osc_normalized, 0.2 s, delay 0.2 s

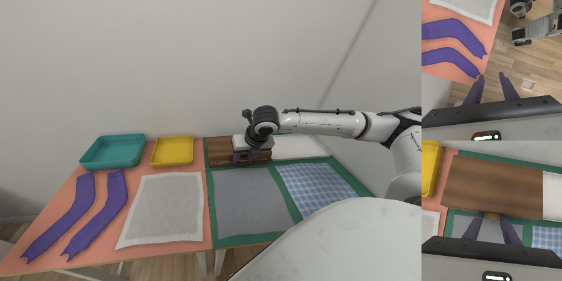R 421 -364 838, 31 -14 -94, -42 -91 0, 50. L 400 300 934, 0 0 -100, -100 0 0, 44. Base. Head -31 39. Camera 143 -44 1273, 66 -40 -64, -51 -86 0

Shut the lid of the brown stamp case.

[-0.004, 0.001, -0.018, 0.000, 0.000, 0.000, 0.28, 0.000, 0.000, 0.000, 0.000, 0.000, 0.000, 0.31, 0.000, 0.000, 0.000, 0.000, 0.000]
